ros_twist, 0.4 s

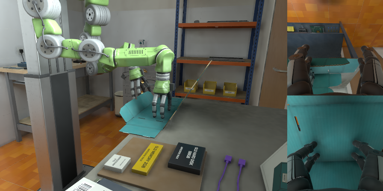R 556 -30 867, 1 0 -100, 0 100 0, 90, tips 18 -53 146, 18 52 146, -18 53 146, -18 -52 146. L 389 139 889, 32 5 -95, -1 100 5, 126, tips 19 74 147, 18 -74 147, -18 -73 147, -18 74 147. Base. Camera 806 -889 1189, -36 90 -27, 93 37 1

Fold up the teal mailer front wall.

right_twist: {linear: {x: 0.001, y: -0.001, z: 0.000}, angular: {x: 0.00, y: 0.00, z: 0.00}}
right_gripper: {position: 0.092}
right_thumb: {thumb_x: 0.000, thumb_y: 0.000, thumb_z: 0.000}
right_index: {index_x: 0.000, index_y: 0.000, index_z: 0.000}
right_middle: {middle_x: 0.000, middle_y: 0.000, middle_z: 0.000}
right_ring: {ring_x: 0.000, ring_y: 0.000, ring_z: 0.000}
left_twist: {linear: {x: 0.138, y: 0.003, z: 0.028}, angular: {x: -0.10, y: 0.30, z: -0.02}}
left_gripper: {position: 0.126}
left_thumb: {thumb_x: 0.000, thumb_y: 0.000, thumb_z: 0.000}
left_index: {index_x: 0.000, index_y: 0.000, index_z: 0.000}
left_middle: {middle_x: 0.000, middle_y: 0.000, middle_z: 0.000}
left_ring: {ring_x: 0.000, ring_y: 0.000, ring_z: 0.000}
cmd_vel: {linear: {x: 0.000, y: 0.000}, angular: {z: 0.000}}
